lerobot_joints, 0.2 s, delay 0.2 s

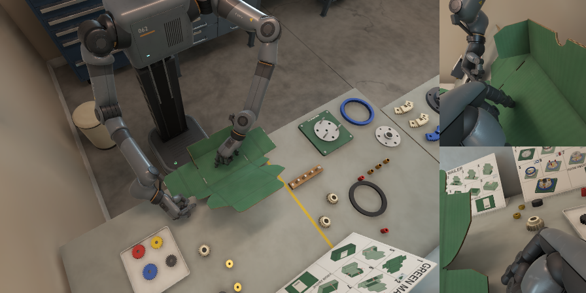R joints 13 21 -5 79 63 -40 18, 655 -217 883, 20 79 -59, 97 -25 0, 0, tips 23 44 81, 23 47 124, 6 44 75, -13 41 66. L joints 77 44 -117 84 -6 8 65, 561 23 877, 26 -1 -97, -8 100 -3, 67, tips 17 10 122, 29 -102 125, 6 -44 75, -13 -40 67. Torso joints 762. Base. Camera 929 -283 1892, -39 27 -88, 55 83 2
{"right_j1.pos": 13.3, "right_j2.pos": 20.7, "right_j3.pos": -4.6, "right_j4.pos": 78.7, "right_j5.pos": 63.1, "right_j6.pos": -39.6, "right_j7.pos": 18.0, "right_grip.pos": 0, "right_thumb_x.pos": 23.3, "right_thumb_y.pos": 43.6, "right_thumb_z.pos": 80.6, "right_index_x.pos": 23.5, "right_index_y.pos": 47.1, "right_index_z.pos": 123.7, "right_middle_x.pos": 5.6, "right_middle_y.pos": 43.7, "right_middle_z.pos": 75.2, "right_ring_x.pos": -13.1, "right_ring_y.pos": 40.6, "right_ring_z.pos": 66.4, "left_j1.pos": 76.6, "left_j2.pos": 44.1, "left_j3.pos": -117.1, "left_j4.pos": 84.1, "left_j5.pos": -5.7, "left_j6.pos": 7.8, "left_j7.pos": 65.4, "left_grip.pos": 70, "left_thumb_x.pos": 17.1, "left_thumb_y.pos": 10.4, "left_thumb_z.pos": 121.8, "left_index_x.pos": 28.7, "left_index_y.pos": -102.2, "left_index_z.pos": 124.7, "left_middle_x.pos": 5.6, "left_middle_y.pos": -43.7, "left_middle_z.pos": 74.6, "left_ring_x.pos": -13.1, "left_ring_y.pos": -40.2, "left_ring_z.pos": 66.9, "t1.pos": 762.1, "forward.pos": 0.0, "left.pos": 0.0, "turn_left.pos": 0.0}

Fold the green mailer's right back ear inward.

{"right_j1.pos": 11.4, "right_j2.pos": 17.3, "right_j3.pos": -7.8, "right_j4.pos": 84.9, "right_j5.pos": 48.3, "right_j6.pos": -41.7, "right_j7.pos": 30.6, "right_grip.pos": 0, "right_thumb_x.pos": 23.5, "right_thumb_y.pos": 44.6, "right_thumb_z.pos": 80.1, "right_index_x.pos": 23.5, "right_index_y.pos": 48.0, "right_index_z.pos": 123.7, "right_middle_x.pos": 5.6, "right_middle_y.pos": 43.6, "right_middle_z.pos": 74.9, "right_ring_x.pos": -13.0, "right_ring_y.pos": 40.6, "right_ring_z.pos": 66.3, "left_j1.pos": 74.6, "left_j2.pos": 43.3, "left_j3.pos": -116.7, "left_j4.pos": 82.1, "left_j5.pos": -5.8, "left_j6.pos": 8.4, "left_j7.pos": 64.3, "left_grip.pos": 54, "left_thumb_x.pos": 20.4, "left_thumb_y.pos": 6.5, "left_thumb_z.pos": 122.8, "left_index_x.pos": 28.0, "left_index_y.pos": -89.2, "left_index_z.pos": 127.4, "left_middle_x.pos": 5.6, "left_middle_y.pos": -43.7, "left_middle_z.pos": 74.7, "left_ring_x.pos": -13.1, "left_ring_y.pos": -40.2, "left_ring_z.pos": 67.0, "t1.pos": 761.2, "forward.pos": 0.0, "left.pos": 0.0, "turn_left.pos": 0.0}
